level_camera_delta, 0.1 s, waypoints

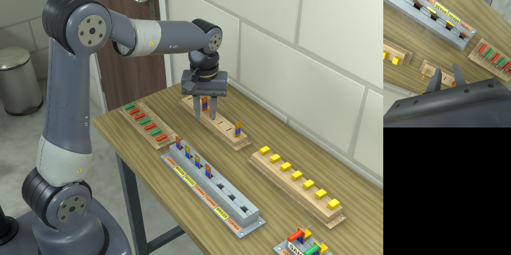R 5 715 948, -1 100 0, -99 -1 14, 30. Base. Camera 827, -3 62 78, 100 4 0

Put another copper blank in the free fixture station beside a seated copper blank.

R499507571501464500500 B500500500
